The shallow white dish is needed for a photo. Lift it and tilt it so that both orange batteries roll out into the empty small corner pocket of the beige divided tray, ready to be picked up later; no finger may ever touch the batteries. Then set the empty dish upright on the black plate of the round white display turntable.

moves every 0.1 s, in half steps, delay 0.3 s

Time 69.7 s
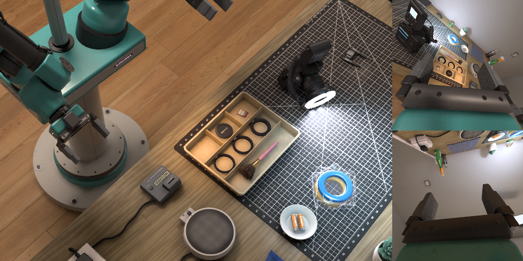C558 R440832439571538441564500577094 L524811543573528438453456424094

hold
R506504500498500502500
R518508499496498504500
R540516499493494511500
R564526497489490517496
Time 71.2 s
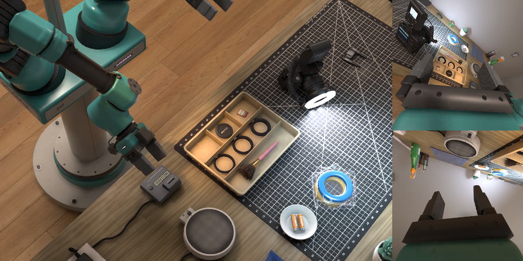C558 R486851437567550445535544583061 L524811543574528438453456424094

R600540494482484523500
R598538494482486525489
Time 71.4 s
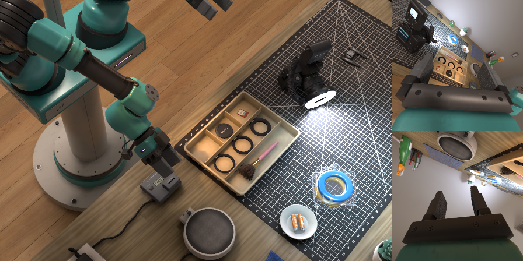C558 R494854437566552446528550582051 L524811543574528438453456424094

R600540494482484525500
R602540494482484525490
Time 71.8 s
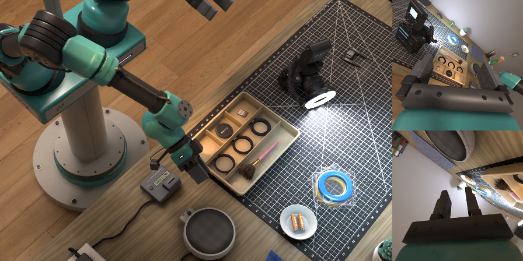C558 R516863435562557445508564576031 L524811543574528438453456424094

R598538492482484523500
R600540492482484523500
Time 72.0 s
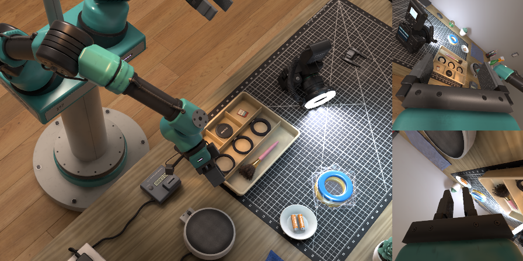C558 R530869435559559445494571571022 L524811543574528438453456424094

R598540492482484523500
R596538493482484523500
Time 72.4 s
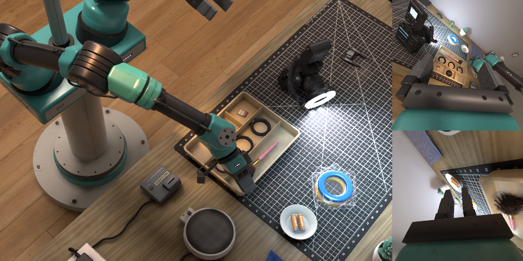C558 R552878433554563444473576559019 L524811543574528438453456424094

R542514497491492511500
R520506496
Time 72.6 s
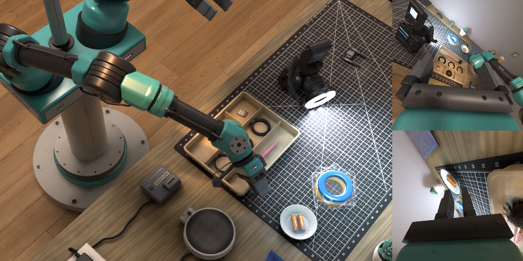C558 R561881433551564443464577553019 L524811543574528438453456424094

hold
hold
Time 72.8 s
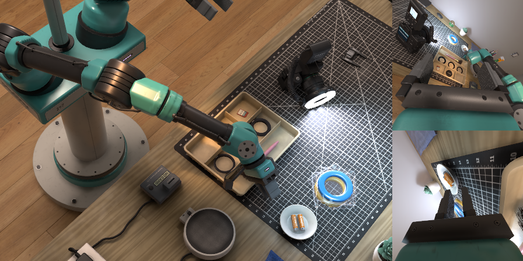C558 R566883432550564442459577550019 L524811543574528438453456424094

hold
R506504496
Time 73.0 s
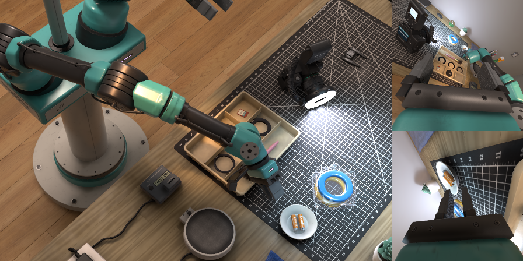C558 R567884432550564442458577549019 L524811543573528438453456424094

R513512489498500500500
R521522480
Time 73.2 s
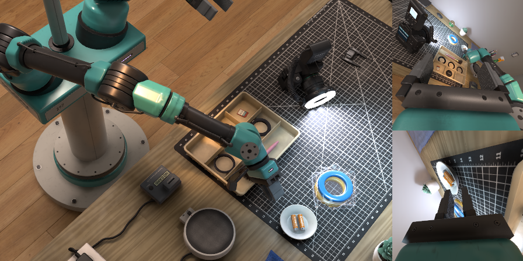C558 R567884432550564442459577548019 L524811543573528438453456424094

R528526476498500498500
R528526476
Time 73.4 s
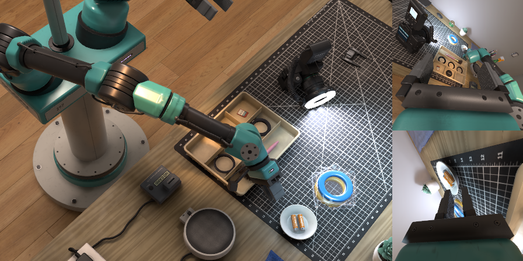C558 R568884431550564442458577548019 L524811543573528438453456424094

R524522478
R519518482
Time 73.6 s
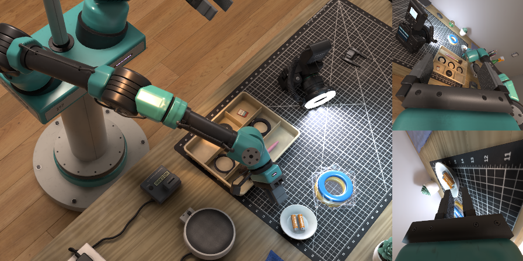C558 R572888428550563441459578548019 L524811543573528438453456424094

R513516487
R509512489
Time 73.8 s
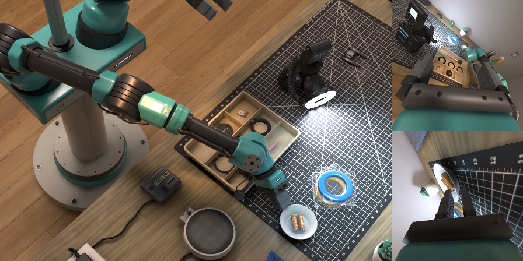C558 R574889427551563441459578548019 L524811543573528438453456424094

R507512489
hold
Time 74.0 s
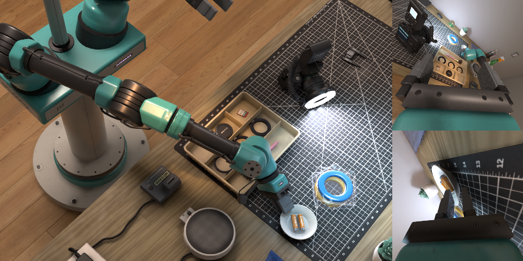C558 R576892425551563441459578547019 L524811543573528438453456424094

R502506496500500498490
R502506498
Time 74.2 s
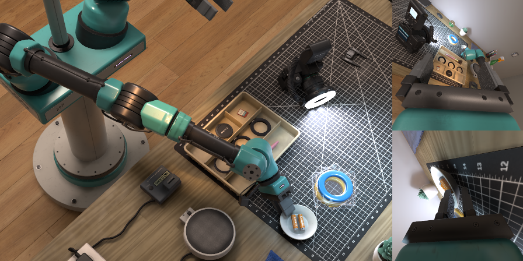C558 R576892424551563441459578547019 L524811543573528438453456424094

hold
hold
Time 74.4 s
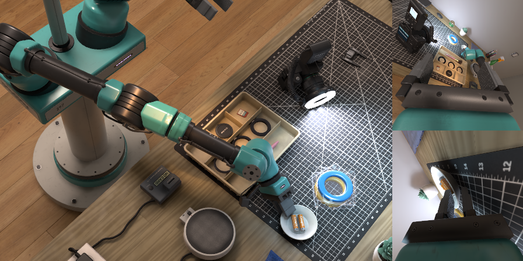C558 R577892424551563441459578547019 L524811543573528438453456424094

hold
R500502500500500500496
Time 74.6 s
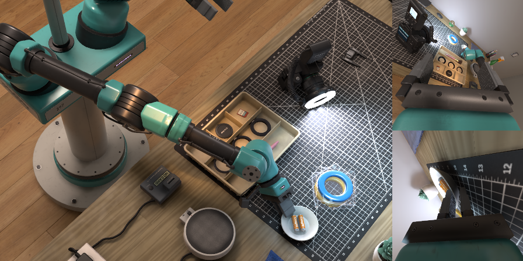C558 R577893423551562441460578547013 L524811543573528438453456424094

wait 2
R490494505500500504500
R483482509500500506500
R485456507501496508500
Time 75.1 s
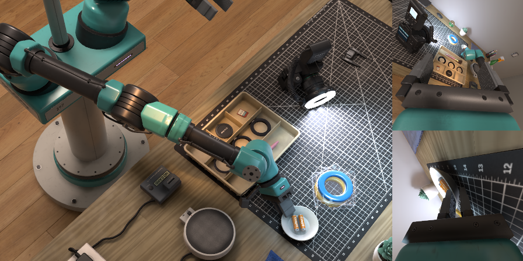C558 R577893423551562441460579547013 L524811543573528438453456424094

R488430503499490510500
R480420506499488512500
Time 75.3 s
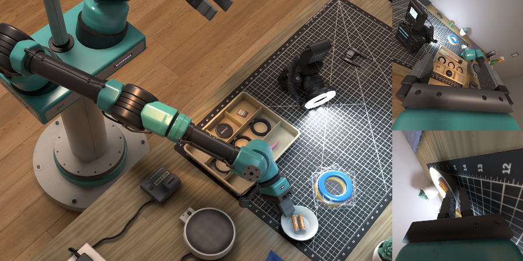C558 R576892424550563441458578547013 L524811543573528438453456424094

R469424512497486512500
R452452524497486508500
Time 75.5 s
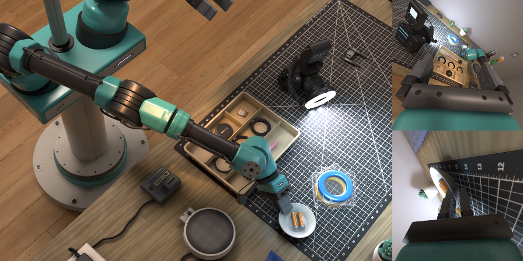C558 R574887425549565442455576547013 L524811543573528438453456424094

R436478533498488506500
R425494540500488504500
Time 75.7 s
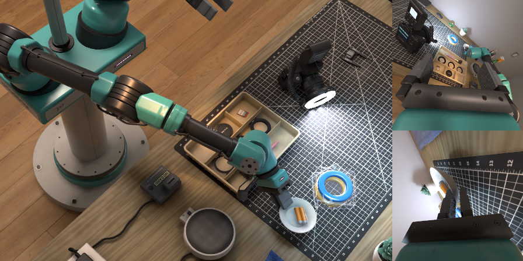C558 R572880425549566444450574545013 L524811543573528438453456424094

R417496545498486504500
R411498547498486504500
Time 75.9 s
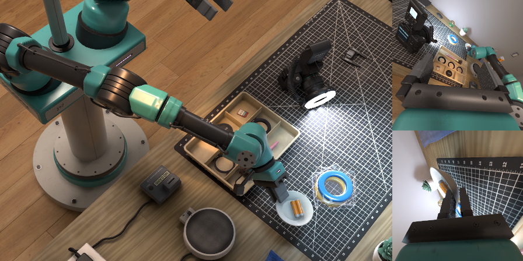C558 R567874427550567445445573541013 L524811543573528438453456424094

R410500549498486504500
R409500547500488504500
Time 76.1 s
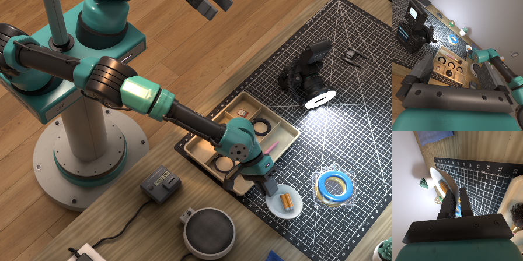C558 R557874433552568448442572537013 L524811543573528438453456424094

R409500547500488504500
R411500547498486504500
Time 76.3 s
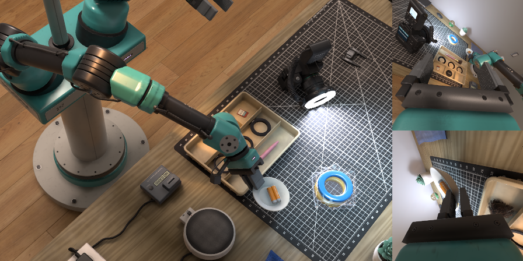C558 R550873437553568450439572534013 L524811543573528438453456424094

R412500549498486504500
R410500549498488504500
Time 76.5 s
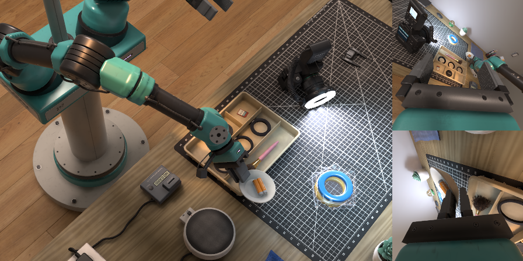C558 R540873442554569452437571531013 L524811543573528438453456424094

R411500547498488504500
R411502547498486502500
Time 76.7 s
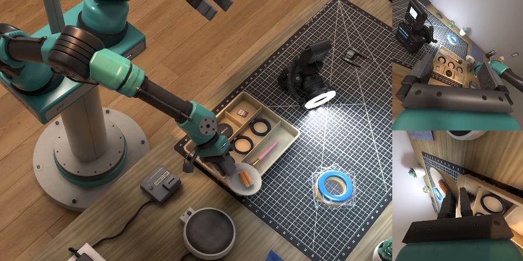C558 R527873449556570456433570526013 L524811543573528438453456424094

R411504547498486502500
R417508547498488504500
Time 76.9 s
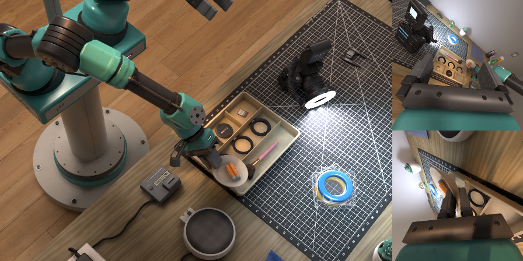C558 R518873454557570458431569522013 L524811543573528438453456424094

R423510542498490504500
R437510535496492504500
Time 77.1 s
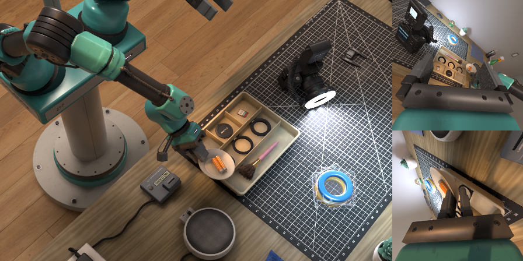C558 R508873459559571461430569518013 L524811543573528438453456424094

R458508523498494504500
R477506512498496502500
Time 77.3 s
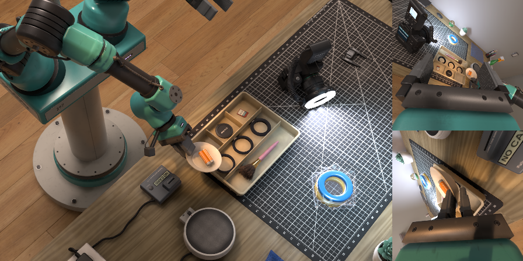C558 R501874463559571463428568515013 L524811543573528438453456424094

hold
R500500502
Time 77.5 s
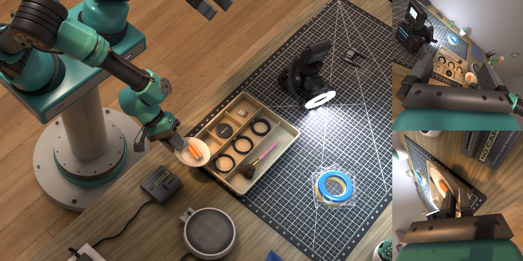C558 R492875468559572464426566511013 L524811543573528438453456424094

hold
hold
